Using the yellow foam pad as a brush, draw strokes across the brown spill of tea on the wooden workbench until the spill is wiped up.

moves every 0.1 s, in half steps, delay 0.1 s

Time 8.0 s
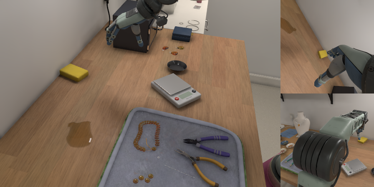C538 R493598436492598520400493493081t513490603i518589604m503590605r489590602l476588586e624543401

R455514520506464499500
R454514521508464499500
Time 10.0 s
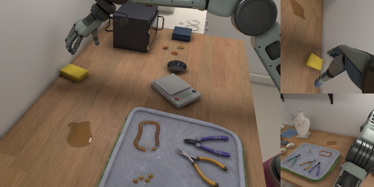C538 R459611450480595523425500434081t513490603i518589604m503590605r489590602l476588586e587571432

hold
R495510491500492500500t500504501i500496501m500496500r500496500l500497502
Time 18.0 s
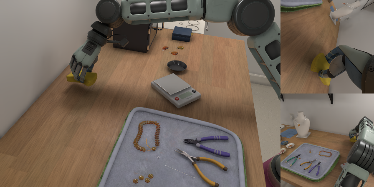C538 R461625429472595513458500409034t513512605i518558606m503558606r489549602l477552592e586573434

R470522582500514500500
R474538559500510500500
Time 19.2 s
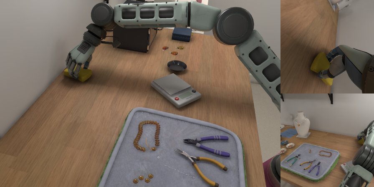C538 R454635446473595516450500413047t513507606i518566607m503566607r489557604l476561593e578584441

Rt500487498i500518498m500518498r501525498l500517495
Rt500494498i500509498m500510498r501516497l502510496
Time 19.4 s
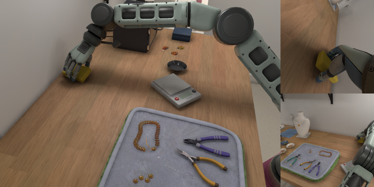C538 R453635446473595516450500413072t513496605i518581606m503579607r489578604l475578590e578584441

Rt500498500r500507498
Rr499501499l501503499
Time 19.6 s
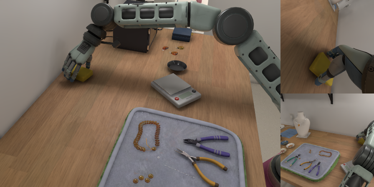C538 R453635446473595516450500413081t513492604i518585606m503586605r490587602l476584588e578584441

R504488498i500502499
R507474495r500499500
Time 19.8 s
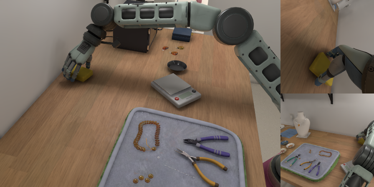C538 R453635446473595516450500413080t513492604i518583606m503587605r489587602l477585587e578584441

R515452492
R524434486
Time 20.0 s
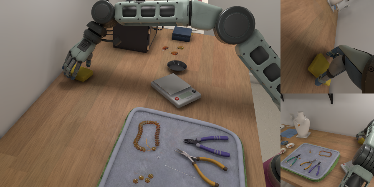C538 R454632445473595516450500413080t513492604i518583606m503587605r489587602l477585588e579583440

R540424484
R555424481
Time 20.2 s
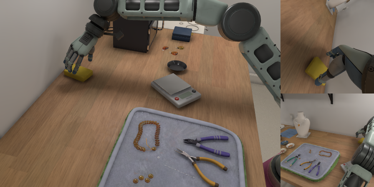C538 R457624444473595516450500413080t513492604i518583606m503587605r490587602l477585588e581580439

R564428480
R564438480
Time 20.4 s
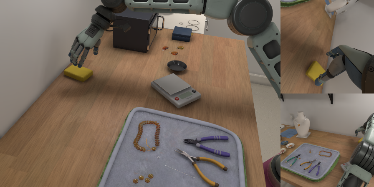C538 R464616442473595516450500413080t513492604i518583606m503587605r490587602l477585588e587574437

R553450484
R537464487
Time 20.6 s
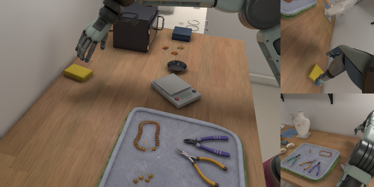C538 R470610440473595516450500413080t513492604i518583606m503587605r490587602l477585588e594568435

R522480492
R510490498
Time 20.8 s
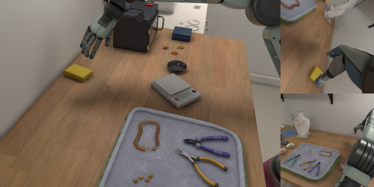C538 R473607439473595516450500413080t513492604i518583606m503587605r490587602l477585588e598564434

hold
hold
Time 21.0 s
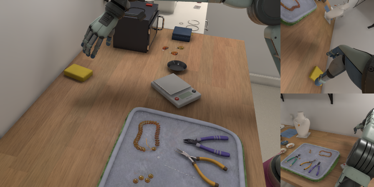C538 R474606439473595515450500413080t513492604i518583606m503587605r490587602l477585588e599564434

hold
hold
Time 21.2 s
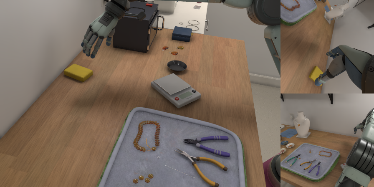C538 R474606439473595515450500413080t513492604i518583606m503587605r490587602l477585588e599564434

hold
hold
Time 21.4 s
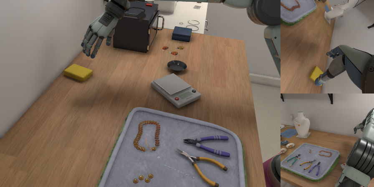C538 R474606439473595515450500413080t513492604i518583606m503587605r490587602l477585588e599564434

hold
hold
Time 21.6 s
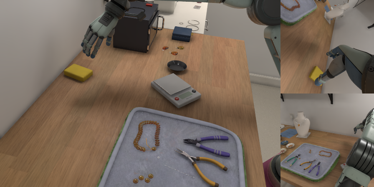C538 R474606439473595515450500413080t513492604i518583606m503587605r490587602l477585588e599564434

hold
hold
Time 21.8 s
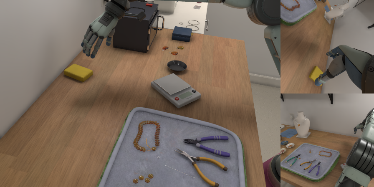C538 R474606439473595515450500413080t513492604i518583606m503587605r490587602l477585588e599564434

hold
hold
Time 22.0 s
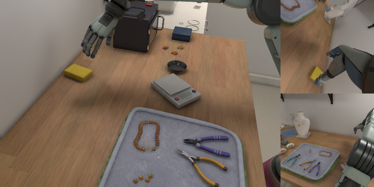C538 R474606439473595515450500413080t513492604i518583606m503587605r490587602l477585588e599564434

hold
hold
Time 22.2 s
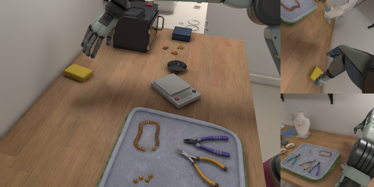C538 R474606439473595515450500413080t513492604i518583606m503587605r490587602l477585588e599564434

done
